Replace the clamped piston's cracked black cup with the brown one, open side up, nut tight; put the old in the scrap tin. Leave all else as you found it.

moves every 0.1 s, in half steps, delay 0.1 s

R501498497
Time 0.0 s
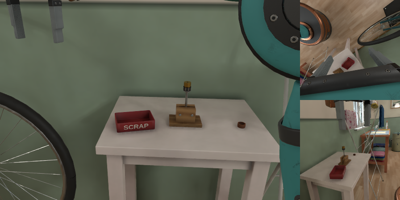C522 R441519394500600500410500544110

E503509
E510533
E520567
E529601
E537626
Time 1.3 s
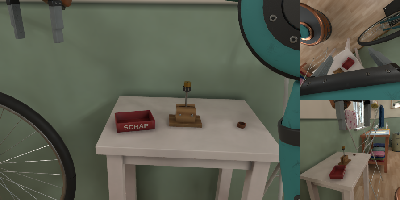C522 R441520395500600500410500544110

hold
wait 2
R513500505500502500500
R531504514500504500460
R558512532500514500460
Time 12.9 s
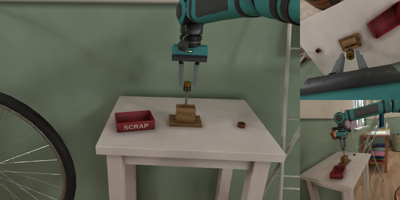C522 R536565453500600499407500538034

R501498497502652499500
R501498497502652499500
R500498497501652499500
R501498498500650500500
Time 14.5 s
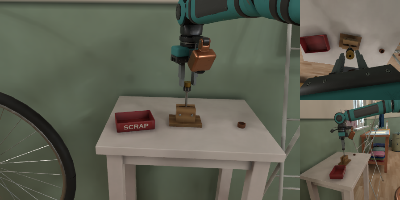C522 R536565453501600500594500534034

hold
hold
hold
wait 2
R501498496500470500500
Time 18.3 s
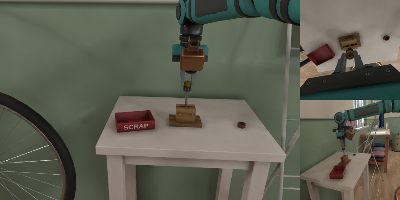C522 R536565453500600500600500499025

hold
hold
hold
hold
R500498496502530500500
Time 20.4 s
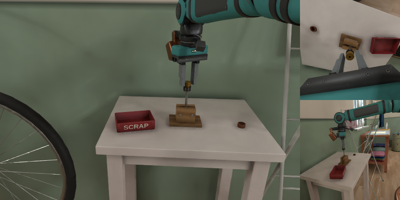C522 R536565453501600499403500476033

R501498496502652500500
R500498498502652498500
R500496498502650498500
R499496498500650500500
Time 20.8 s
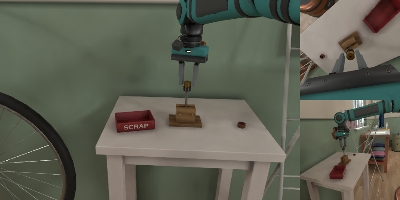C522 R536565452500600499412500547033

R501496497500650500500
R503496497500650500500
R502498497501650498500
R501498498501650498500
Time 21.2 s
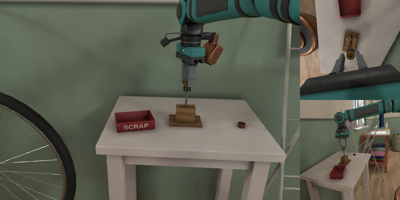C522 R536565452500600499475500597033

R500498498500652500500
R500496498500652500500
R501496498500648500500
R501496497500634500500
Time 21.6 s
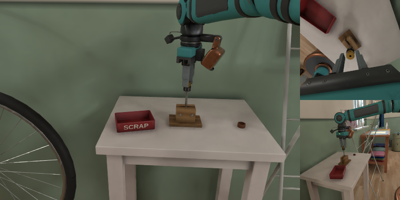C522 R536565453500600500564500577033

R500496497500614500500
R501498498500578500500
hold
R501498498
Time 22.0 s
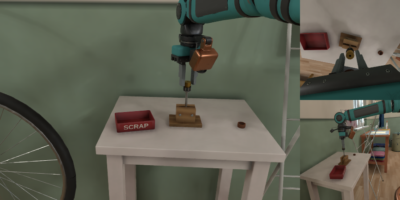C522 R536565453500600500593500538033

hold
hold
R501496496500500500467
hold
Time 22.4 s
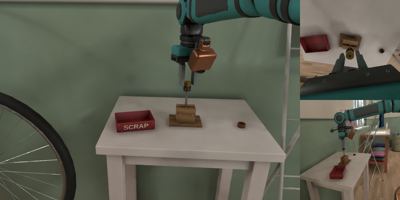C522 R536565453500600500594500534032

hold
hold
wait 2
R501496498500470500500
R501496498500436500500
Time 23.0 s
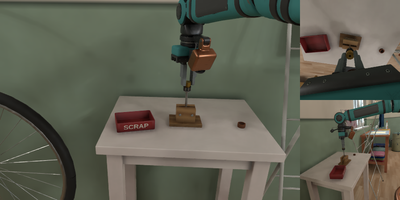C522 R536565453500600500593500537022

R501496498500398500500
R499496497500374500500
R500496497500358500500
R499496496500352500500
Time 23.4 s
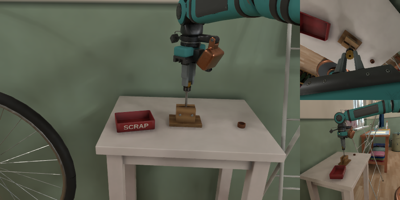C522 R536565453500600500563500578022

R500496496501350502500
R499496496499350503500
R499496494498348502500
R498496494498348500500
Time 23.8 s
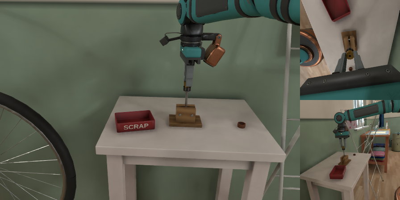C522 R536565453500600500485500599022

R500496494499348502500
R499496493497350501500
R501496493497350500500
R499496493497350500500
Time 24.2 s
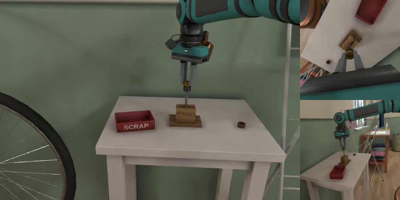C522 R536565453500600500411500546022

R501496493498348501500
R500496492498348501500
R501496492498348500500
R501496492498350500500
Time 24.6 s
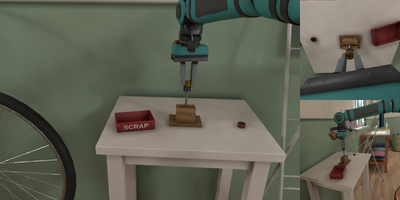C522 R536565453500600500406500465022

R503496493498350499500
R503496492498350499500
R503496491499348499500
R503496493499348498500
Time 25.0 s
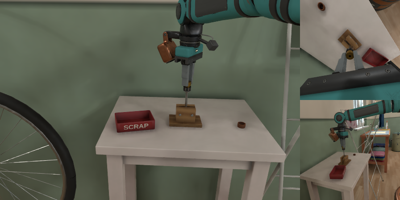C522 R535565453500600501453501412022

R504496494497348499500
R503496493498350498500
R504496494498350498500
R503496495499350498500
